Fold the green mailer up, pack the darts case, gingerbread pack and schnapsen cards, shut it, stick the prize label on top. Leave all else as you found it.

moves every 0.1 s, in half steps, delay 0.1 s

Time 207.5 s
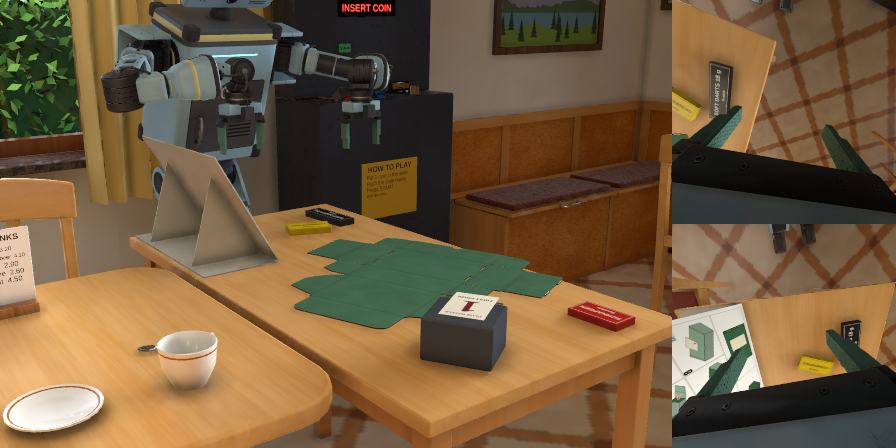C515 R433587767500600500575500566110e363542737 L517591807500600501575499566110e532544881

hold
R500496500 L500496500
Re503508495 Le506508499
Re506518492 Le509518496
R498504500e508522490 L500504502e509524496
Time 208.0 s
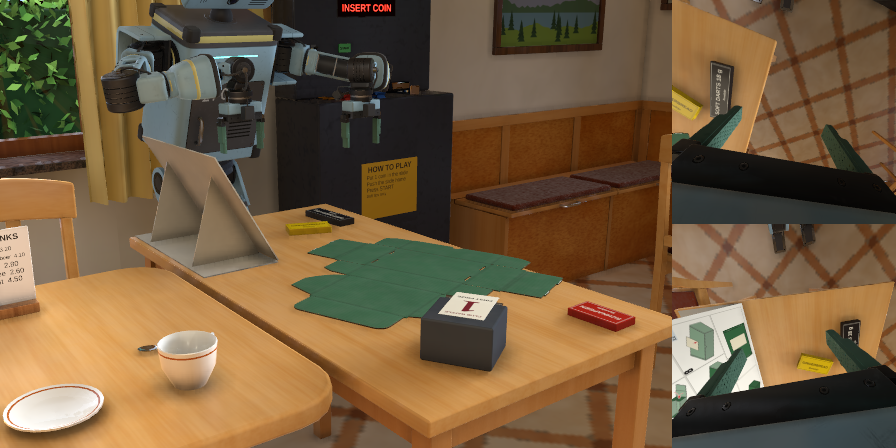C515 R433587767500600500575500566110e363542736 L517591807500600501575500566110e532544881

R502498500e506514492 L502498500e507514496
R500500500 L500500500
hold
hold
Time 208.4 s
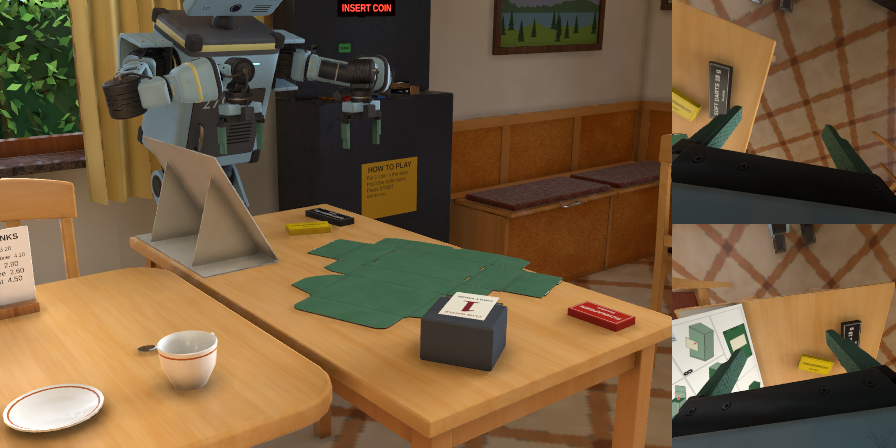C515 R433587767500600499575500566110e364546735 L517591806500600501575500566110e534548880

hold
hold
R494520485500500500460 L488516519500500500460
R487542470500500500460 L473534540500500500460
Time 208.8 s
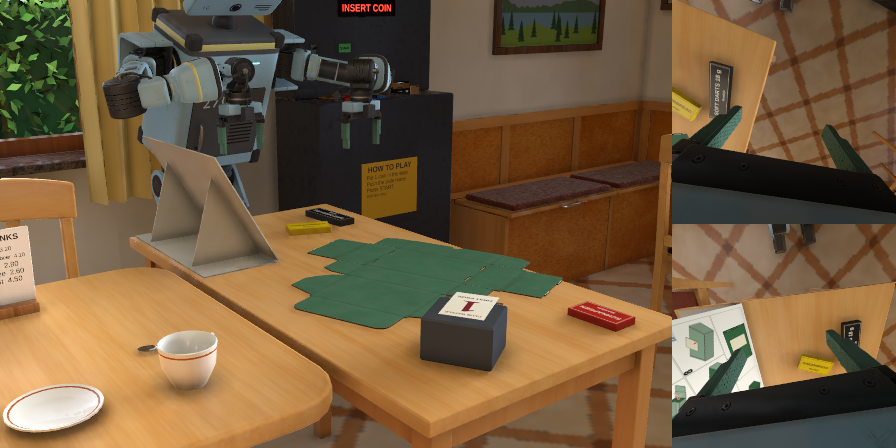C515 R433588766500600500575500566109e364546735 L517591807500600501575500566110e534548880

R479558458500502500460 L462548556500500500460
R478564450500502500460 L458552564498502500460
R481558455500500500460 L464546556498502500460
R486542468500500500460 L473532542500500500460
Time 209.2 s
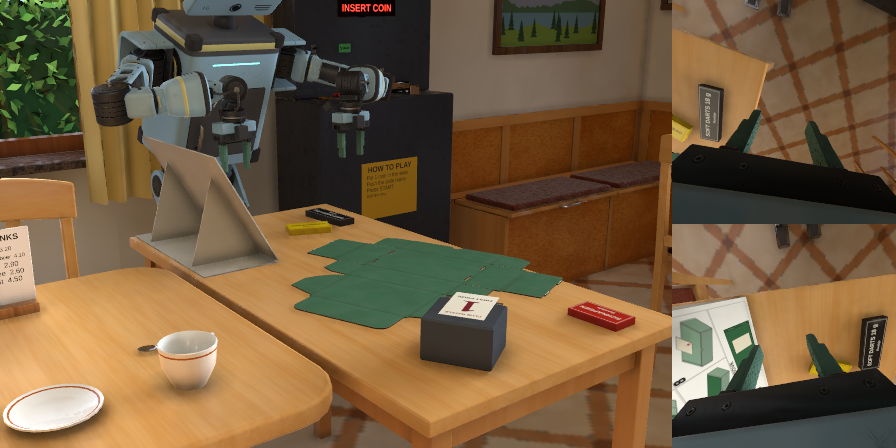C515 R428600757499600500575500566053e356550736 L509601819500600500575500566054e534553890

R492522483500500498460 L487518522500500502460
R497508495500500500469 L496506507500500502468
hold
hold
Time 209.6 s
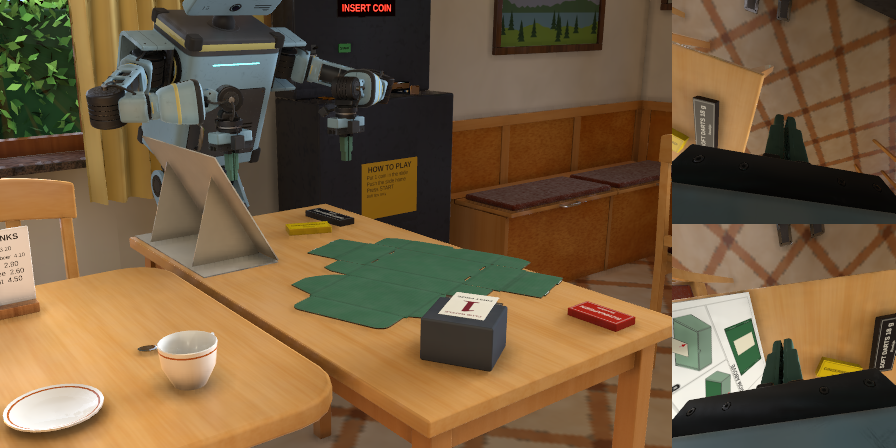C515 R427605754500600500575500566000e352552736 L506605823500600500575500566000e534555895

hold
B500501499
B501503497
B502505495
B502508493
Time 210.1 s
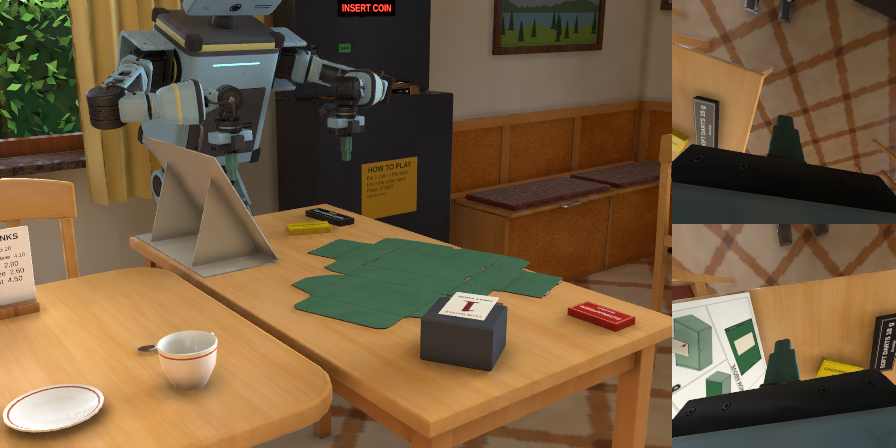C515 R427604754500600500576500566000e353552737 L506604823500600500576500565000e535555895

B502510491
B503512489
B504514487
R502500500 B505516485
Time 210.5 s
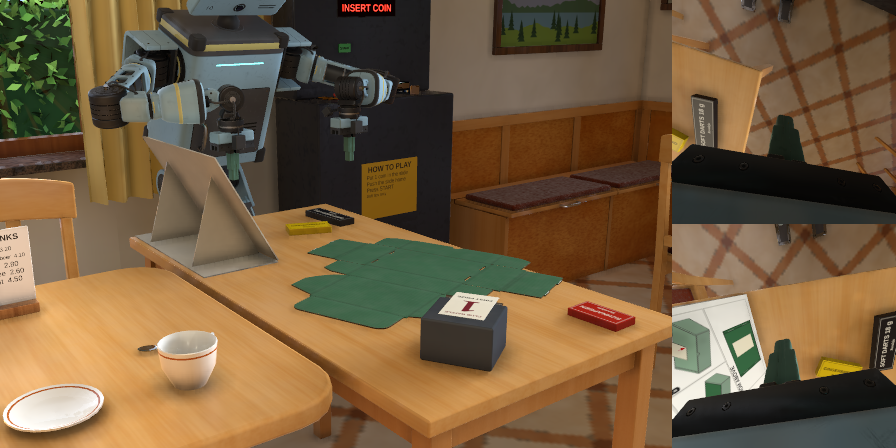C515 R428604755500600500577500564000e353552740 L509604822500600500577500563000e539555893

B505517483
B505519482
L500500500 B506521480
B507524478
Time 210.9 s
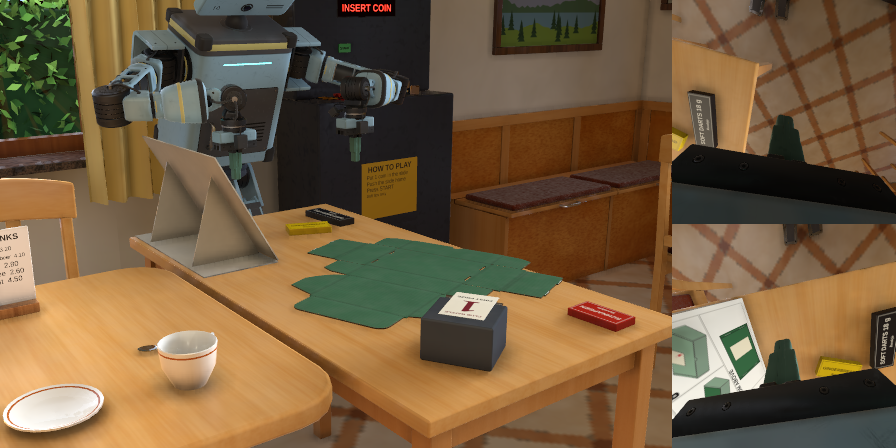C515 R429604757500600500580500560000e354552745 L514605820500600500580500559000e547555889

B507525476
B508527475
B508528474
B509530472
